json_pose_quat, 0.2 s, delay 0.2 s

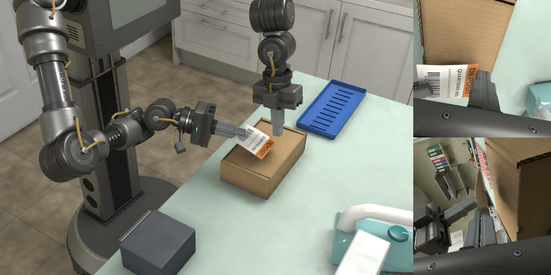R 525 -78 111, 91 40 -13, -14 -1 -99, 0. L 605 -31 129, 19 -12 -97, 98 7 18, 0. Base. Camera 1031 -893 863, -47 62 -62, 80 60 0
{"right": {"position": [0.525, -0.078, 0.111], "rotation": [0.561, -0.620, 0.424, -0.347], "gripper": 0.000}, "left": {"position": [0.605, -0.031, 0.129], "rotation": [0.111, 0.682, 0.723, 0.019], "gripper": 0.000}, "base": [0.000, 0.000, 0.000]}

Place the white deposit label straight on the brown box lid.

{"right": {"position": [0.537, -0.042, 0.099], "rotation": [0.561, -0.620, 0.425, -0.347]}, "left": {"position": [0.605, -0.032, 0.129]}}
